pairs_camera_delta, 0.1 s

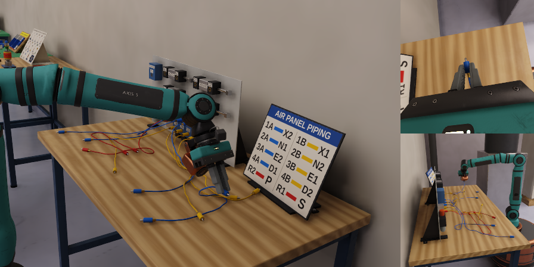R 61 148 1076, 30 95 -13, -77 16 -61, 12. Base. Camera 617, 5 -95 -32

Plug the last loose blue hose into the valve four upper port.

position x=-16 y=-28 z=+48 rotation rx=+0.8 ry=-8.2 rz=-3.1 grip=-12 | base forward=+0 left=+0 turn_left=+0.0
